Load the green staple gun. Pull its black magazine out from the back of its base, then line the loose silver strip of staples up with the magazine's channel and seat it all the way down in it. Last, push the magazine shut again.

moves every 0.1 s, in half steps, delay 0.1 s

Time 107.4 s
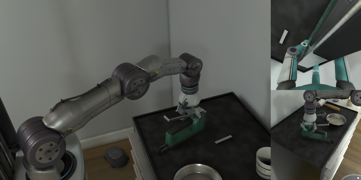C535 R528684466500600500445500584030t500475627i517510623m482510624e481617435

Ri498499500m503498498
hold
R497498497t500502499i506504500m496502499
Rt500481499i509505499m491505499
Rt500482499m490506499
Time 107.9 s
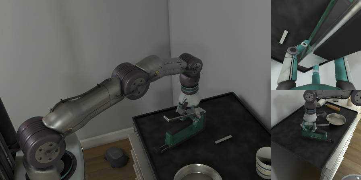C535 R528684466500600500445500584032t500475627i518510623m481511623e481616435

Rt500481498i509505498m489507499
R497502497t500481496i506503499m494503501
Rt500492498i500500501m501499501
Rt500500498i497498501m505497501
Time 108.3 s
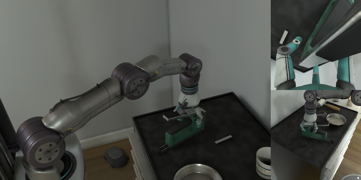C535 R528684466500600500445500584066t500449624i529517622m470518623e481616435

R500498498t500507499
hold
Rt500504500
hold
